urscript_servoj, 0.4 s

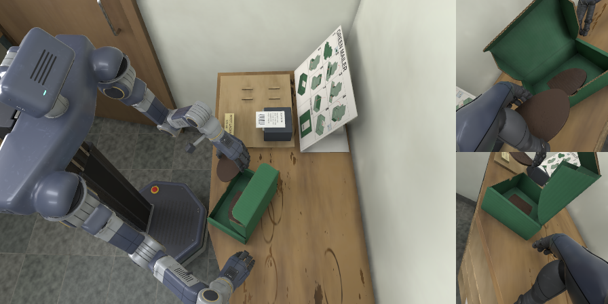R joints 26 35 3 76 40 -108 -79, 501 -293 908, 3 5 -100, 43 90 5, 96, tips 15 -13 123, 21 106 124, 4 107 125, -13 107 121, -28 103 103. L joints 4 26 -25 114 12 -100 4, 455 65 987, -1 0 -100, -91 42 1, 85, tips 15 2 125, 21 -98 126, 4 -98 126, -12 -97 122, -28 -96 107. Torso joints 624. Base. Camera 584 -415 2022, -12 44 -89, 99 12 -8
servoj([0.4514, 0.6031, 0.0588, 1.3291, 0.7062, -1.8794, -1.3804]) # right
rq_move(0) # right
set_thumb([0.015, -0.013, 0.123]) # right
set_index([0.021, 0.106, 0.124]) # right
set_middle([0.004, 0.107, 0.125]) # right
set_ring([-0.013, 0.107, 0.121]) # right
set_little([-0.028, 0.103, 0.103]) # right
servoj([0.0767, 0.4452, -0.4395, 1.9881, 0.2154, -1.7400, 0.0639]) # left
rq_move(29) # left
set_thumb([0.015, 0.002, 0.125]) # left
set_index([0.021, -0.098, 0.126]) # left
set_middle([0.004, -0.098, 0.126]) # left
set_ring([-0.012, -0.097, 0.122]) # left
set_little([-0.028, -0.096, 0.107]) # left
set_torso([0.624])
set_base([0.000, 0.000, 0.0000])

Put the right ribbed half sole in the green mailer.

servoj([0.4513, 0.6033, 0.0588, 1.3281, 0.7063, -1.8790, -1.3805]) # right
rq_move(1) # right
set_ring([-0.013, 0.107, 0.122]) # right
set_little([-0.028, 0.105, 0.103]) # right
servoj([-0.1198, 0.5423, -0.5041, 1.8013, 0.1320, -1.6430, 0.2658]) # left
rq_move(68) # left
set_thumb([0.014, -0.017, 0.126]) # left
set_index([0.020, -0.086, 0.128]) # left
set_middle([0.005, -0.092, 0.126]) # left
set_ring([-0.012, -0.093, 0.123]) # left
set_base([0.000, 0.000, 0.0001])
